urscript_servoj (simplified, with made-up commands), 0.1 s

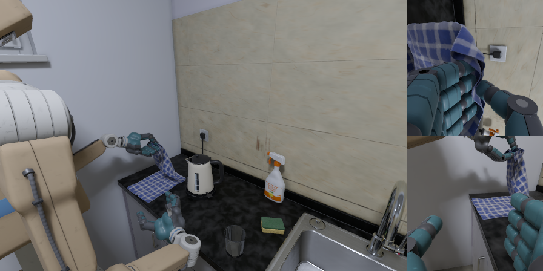R joints -7 8 75 102 -76 -22, 380 -65 926, 31 95 -4, 95 -31 0, 109, tips 0 -69 181, 43 66 184, 14 66 184, -14 66 184, -43 66 184. L joints 6 11 102 21 -40 169, 657 245 1065, 91 -18 -38, 37 -9 93, 0, tips 0 13 181, 43 -9 184, 14 -9 184, -14 -9 184, -43 -9 184. Torso joints 694. Camera -59 -652 1515, 76 55 -34, 58 -81 -3
right: servoj([-0.1289, 0.1349, 1.3153, 1.7753, -1.3310, -0.3775])
right: rq_move(77)
right: set_thumb([0.000, -0.069, 0.181])
right: set_index([0.043, 0.066, 0.184])
right: set_middle([0.014, 0.066, 0.184])
right: set_ring([-0.014, 0.066, 0.184])
right: set_little([-0.043, 0.066, 0.184])
left: servoj([0.1127, 0.1976, 1.7803, 0.3751, -0.7067, 2.9529])
left: rq_move(255)
left: set_thumb([0.000, 0.013, 0.181])
left: set_index([0.043, -0.009, 0.184])
left: set_middle([0.014, -0.009, 0.184])
left: set_ring([-0.014, -0.009, 0.184])
left: set_little([-0.043, -0.009, 0.184])
set_torso([0.694])

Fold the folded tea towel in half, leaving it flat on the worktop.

right: rq_move(75)
right: set_thumb([0.000, -0.069, 0.180])
right: set_index([0.043, 0.067, 0.184])
right: set_middle([0.014, 0.067, 0.184])
right: set_ring([-0.014, 0.067, 0.184])
right: set_little([-0.043, 0.066, 0.183])
left: servoj([0.2034, 0.2219, 1.7246, 0.3988, -0.7550, 2.9540])
left: set_thumb([0.000, -0.015, 0.165])
left: set_index([0.043, 0.004, 0.178])
left: set_middle([0.014, 0.004, 0.178])
left: set_ring([-0.014, 0.004, 0.178])
left: set_little([-0.043, 0.004, 0.178])
